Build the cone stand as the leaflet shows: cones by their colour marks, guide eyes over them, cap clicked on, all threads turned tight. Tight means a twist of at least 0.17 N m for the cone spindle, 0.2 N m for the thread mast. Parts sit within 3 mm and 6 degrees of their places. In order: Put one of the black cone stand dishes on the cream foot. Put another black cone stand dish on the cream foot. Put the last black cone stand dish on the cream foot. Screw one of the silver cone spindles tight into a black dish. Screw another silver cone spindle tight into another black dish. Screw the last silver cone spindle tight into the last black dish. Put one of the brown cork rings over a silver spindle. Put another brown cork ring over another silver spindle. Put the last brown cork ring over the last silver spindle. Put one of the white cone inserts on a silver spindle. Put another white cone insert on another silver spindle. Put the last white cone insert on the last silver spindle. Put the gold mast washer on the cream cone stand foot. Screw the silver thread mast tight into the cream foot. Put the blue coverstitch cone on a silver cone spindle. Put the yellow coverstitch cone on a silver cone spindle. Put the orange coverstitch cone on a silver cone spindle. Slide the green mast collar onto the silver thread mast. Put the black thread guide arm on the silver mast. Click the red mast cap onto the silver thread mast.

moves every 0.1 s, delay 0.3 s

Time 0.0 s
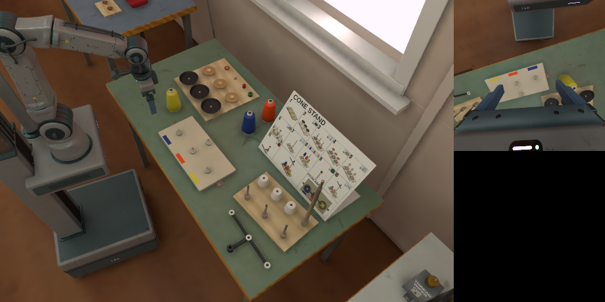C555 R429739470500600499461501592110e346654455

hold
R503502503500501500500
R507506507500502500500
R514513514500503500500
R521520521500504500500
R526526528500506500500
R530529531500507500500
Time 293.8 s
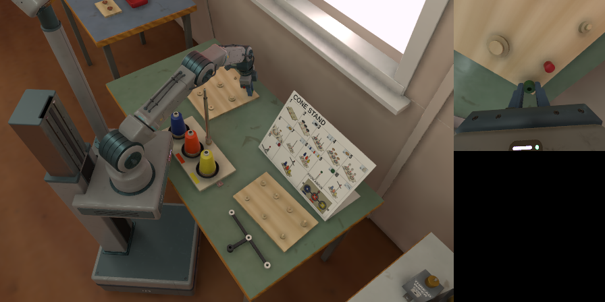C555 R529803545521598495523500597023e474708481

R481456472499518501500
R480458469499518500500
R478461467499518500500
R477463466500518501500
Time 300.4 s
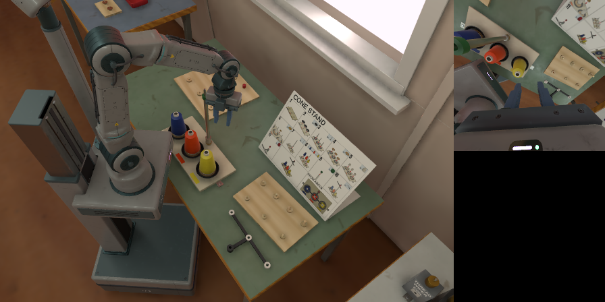C555 R498739441495599485595500469034e429640419

R514528453502510498500
R512529453502511498500
R512528453502511498500
R510528452502510498500
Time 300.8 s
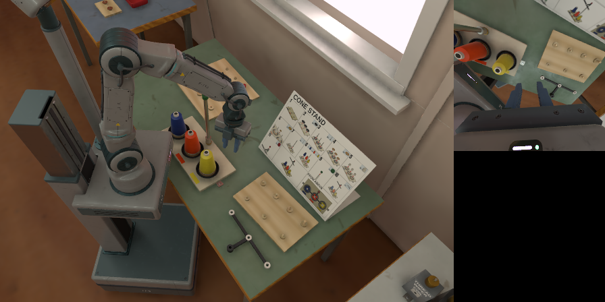C555 R505753419494599489588500453031e439642419

R508528452502510498500
R506527451502511498500
R505527452502511498500
R504528452501510498500
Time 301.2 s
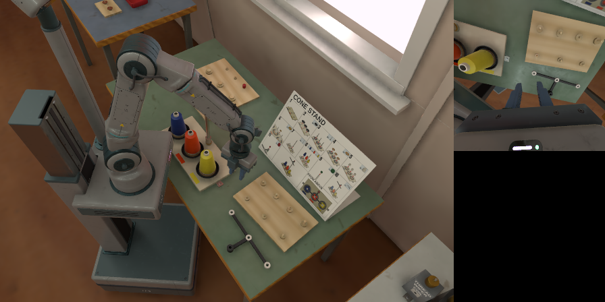C555 R510765399495600494580500440031e452646417

R502529452501510498500
R500531454501511498500
R500535457502511498500
R500538465501510498500
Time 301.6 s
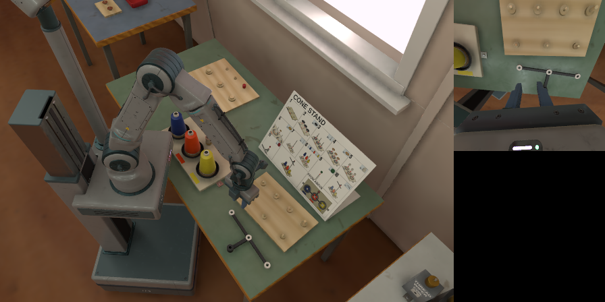C555 R511775381496600497571500430031e461651411

R501537475501509498500
R500532486501507498500
R500524494500504499500
R500514498500503499500
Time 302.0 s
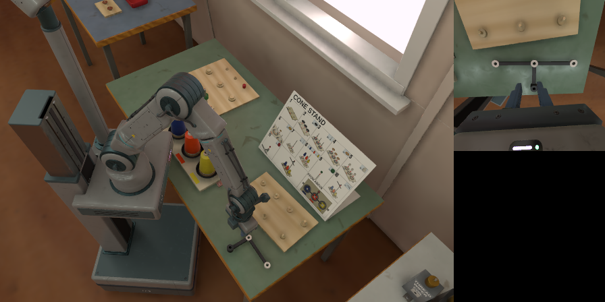C555 R511790363498600499559500419031e473660399

R501506501
hold
hold
hold
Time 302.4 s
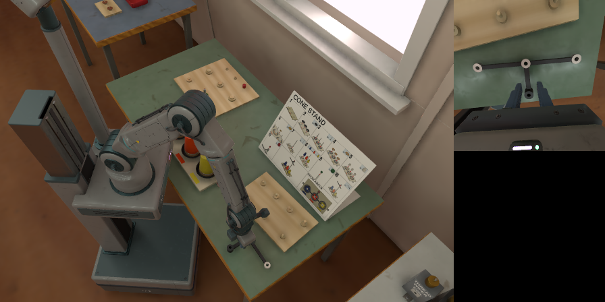C555 R511800359500600500553500415031e479667392

R496504500500499500500
R494509500
R495516499500499500500
R497521500
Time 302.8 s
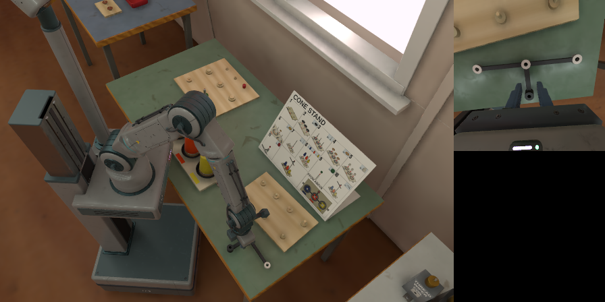C555 R511801359500600500553500415031e479667392

R499520500
R500514500
R500506500
hold
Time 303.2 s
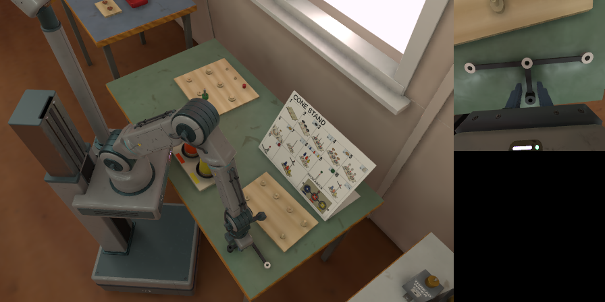C555 R509808359500600500554500416031e481670389

R500500500
R500500500500500500469
hold
hold
hold
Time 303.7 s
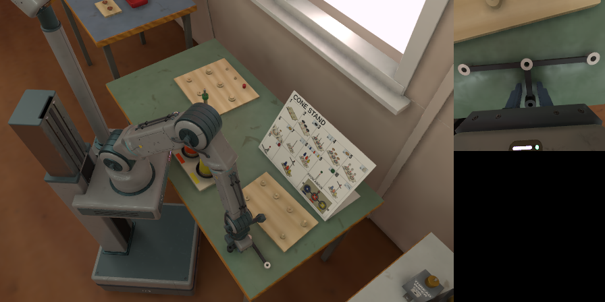C555 R509811359500600500554500416031e483672387

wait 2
R500493500500499500500
R500486500500497500500
R499479501500492500500
R499475501500486500500e484482504
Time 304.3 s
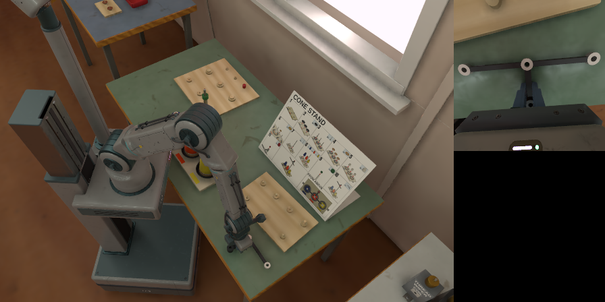C555 R509811359500600500554500416011e483672387

R499471502500482500500e481480505
R499469503500481500500e479479507
R498468505500481500500e479480509
R498469506500480500500e478480509
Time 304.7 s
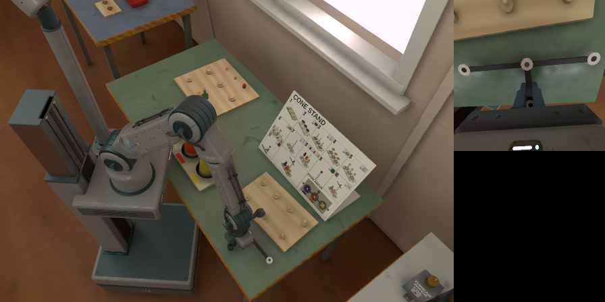C555 R509801359500600500566500425011e476665390

R498469508500480500500e477481508
R497470509500481500500
R496470511500481500500
R496471513500480500500
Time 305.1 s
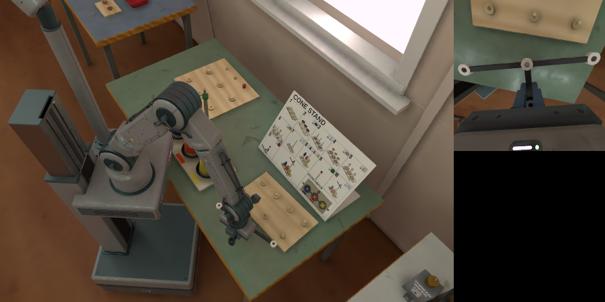C555 R509789361500600500583500444011e469658393

R496472515500480500500
R495473516500481500500
R494475518500481500500
R494476520500480500500
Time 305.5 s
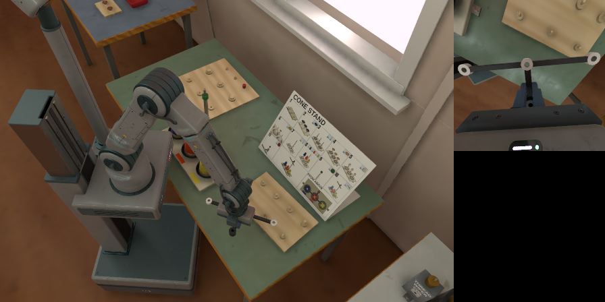C555 R507777366501600500595500470011e459651396

R493478522500480501500
R493479523500481501500
R493481524500481500500
R492482525500480500500
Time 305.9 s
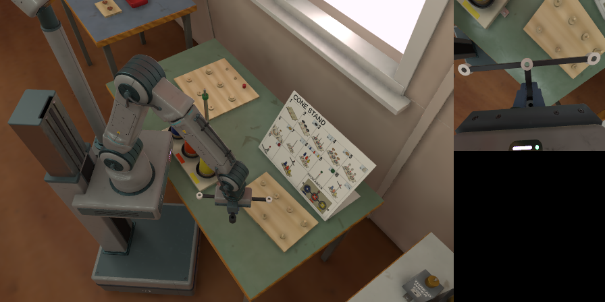C555 R505765375501600500600499502011e446644402

R492483526500480500500
R492484527500481500500
R492485527500481500500
R491486527500480500500
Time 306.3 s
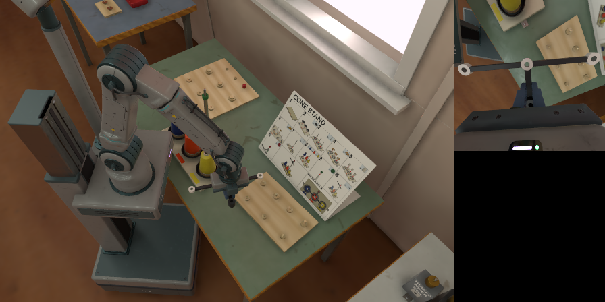C555 R502758384500600500596500527011e438642405

R492486527500480500500
R492485528500481501500
R492485527501481501500
R492485527501480500500
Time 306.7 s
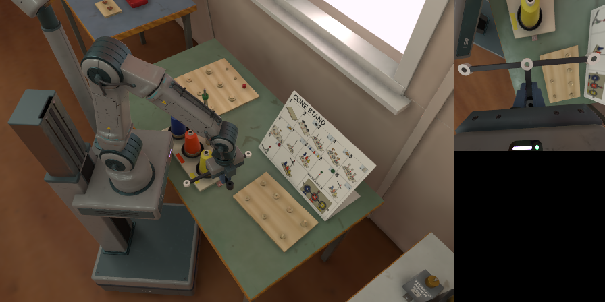C555 R498751396501600500583500556011e427639410

R491485527500480500500
R491485527500481500500
R492486527500481500500
R492486527500480500500
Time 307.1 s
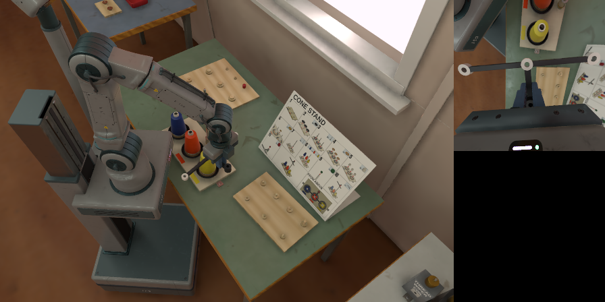C555 R495744408500600500563500578011e419638412

R492485527500480501500
R492485527500481501500
R492485527501481500500
R492485527501480500500
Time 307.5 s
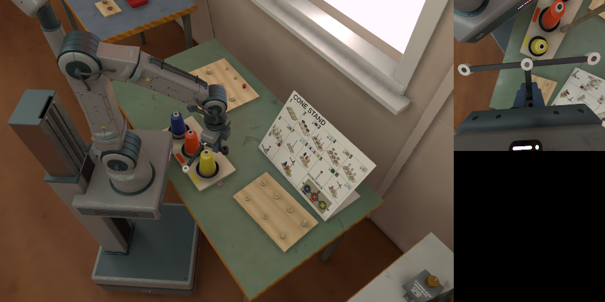C555 R492739418501600500542500591011e414638413

R491485527500480500500
R492486528500481500500
R491486528500481500500
R491486527500480500500
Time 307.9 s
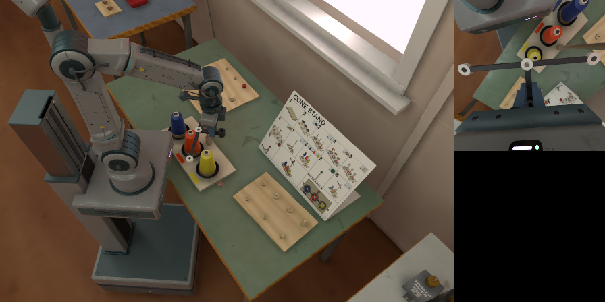C555 R488732429500600500514500599011e409638413

R492487527500480500500
R492487528501481501500
R491488528501481501500
R491489527500481500500
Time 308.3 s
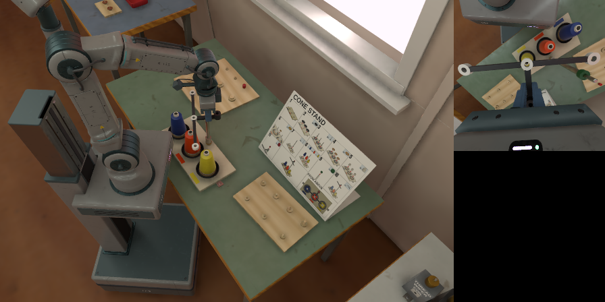C555 R485726441501600500485501599011e406639413

R492493525500483500500
R494496522500485500500
R496501515500489500500
R497504508500493500500
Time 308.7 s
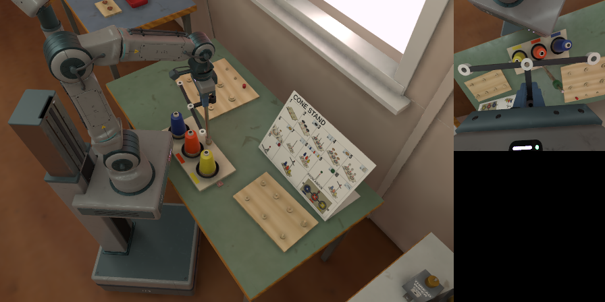C555 R481721453500600500458500591011e406639413

R499504503
hold
hold
hold
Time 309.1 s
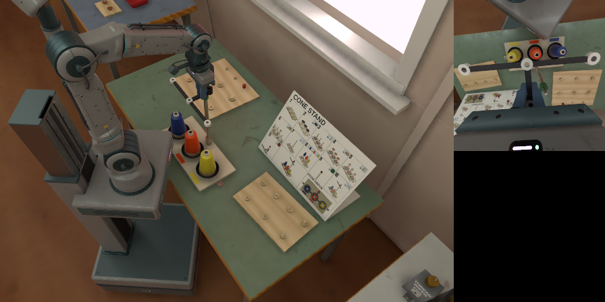C555 R479721460500600500443500582011e408639413

R497499504
R493499510
R490500516
R489501518499500501500
R492504514
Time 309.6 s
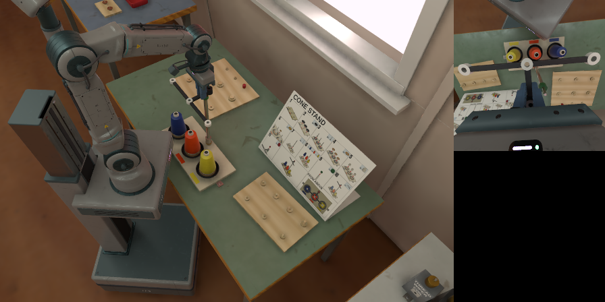C555 R479722461500600500443500582011e409639413

R495506508
R498505503
hold
R500500500
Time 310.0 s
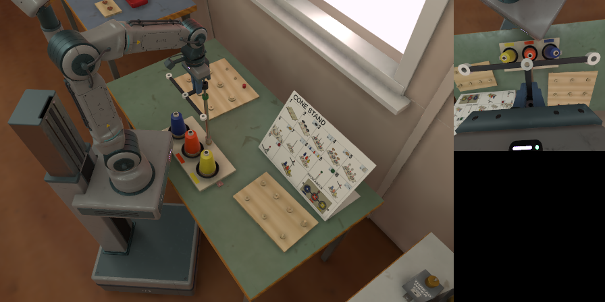C555 R475723468499600499443501582011e410638414

hold
hold
R500501500
R500502500
R500503500
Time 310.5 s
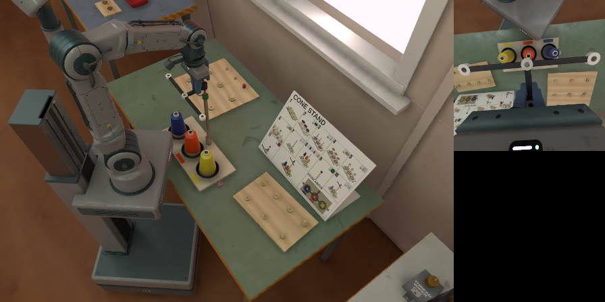C555 R474724468499600499443501582011e410638414

R500504500
R500505500
R500505499
hold
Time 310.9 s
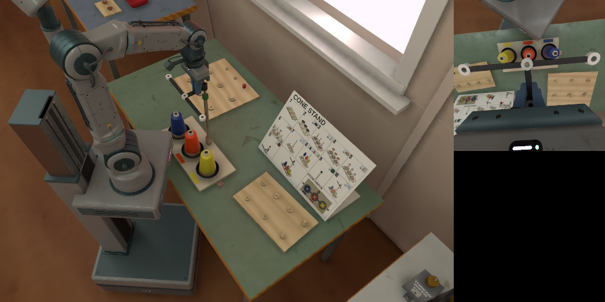C555 R474725468499600499443501582011e411638414

hold
hold
R500507500
R500513500
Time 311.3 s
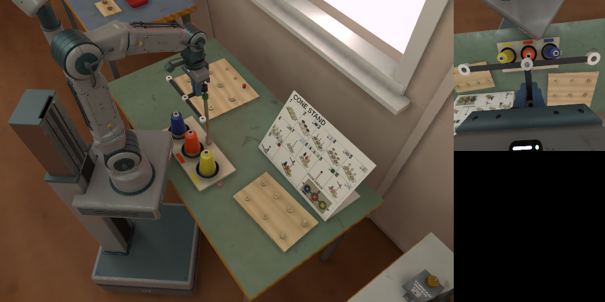C555 R474726468500600499443501582011e411638414

R500515500
R500513500
R499508499
hold
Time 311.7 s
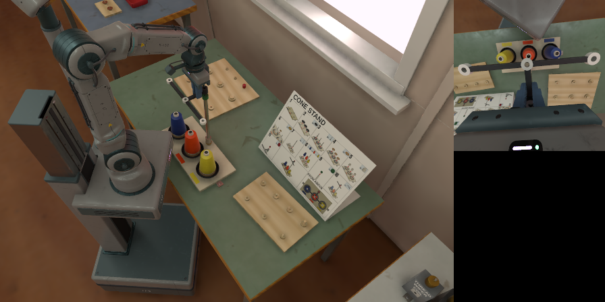C555 R475730468499600499443501582011e412638415

hold
R500499500500500500515
hold
hold
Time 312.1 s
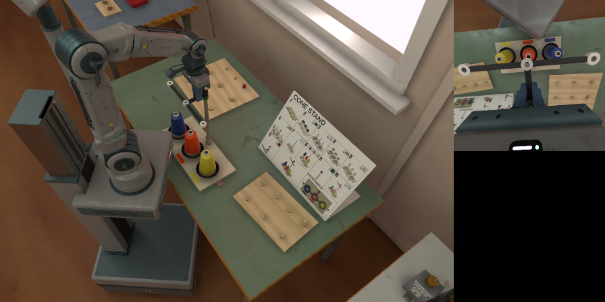C555 R474733468500600499443501582011e414638415

hold
R500499500
R500492500
R500482500
R502469502500500499500
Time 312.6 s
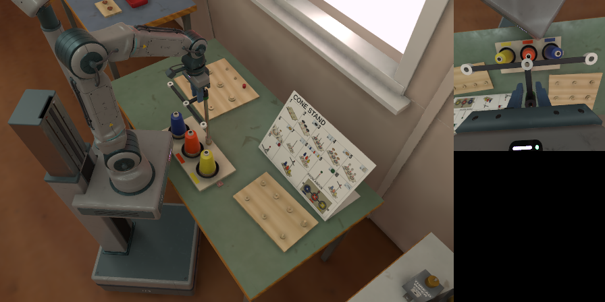C555 R474732468500600499443501582026e414638415

R506464505501500498500
R518477517502501497500
R529498528502501497500
R535518534503501497500
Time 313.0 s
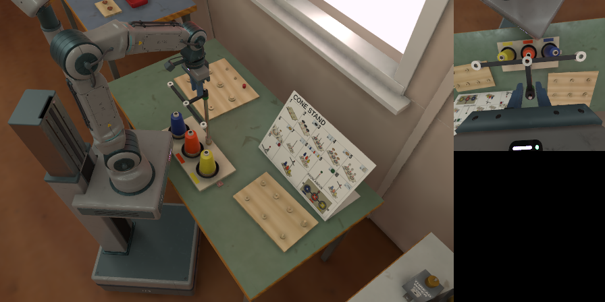C555 R475723469501600499443501582026e411638414

R534529534503501496500
R531533533503501495500
R530535535503501495500
R528536536504501496500
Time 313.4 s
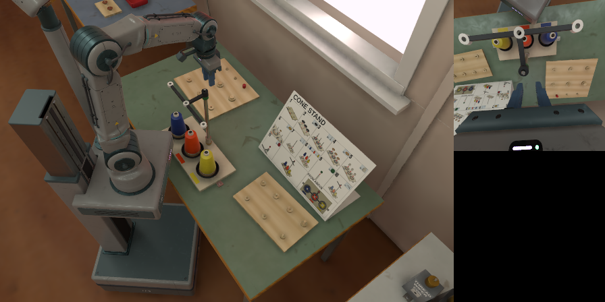C555 R487724480505600503444501583026e421639418

R526536537504502496510
R524536538503502495500
R523536539503501495500
R521536539504501495500
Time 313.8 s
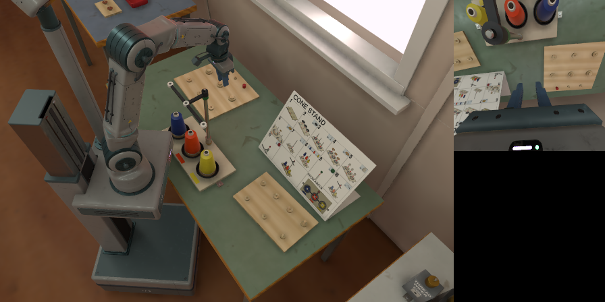C555 R500740497511599507446500584033e444645430

R521535539504501495500
R519535541503501495500
R518536542503501496500
R516536542503501496500
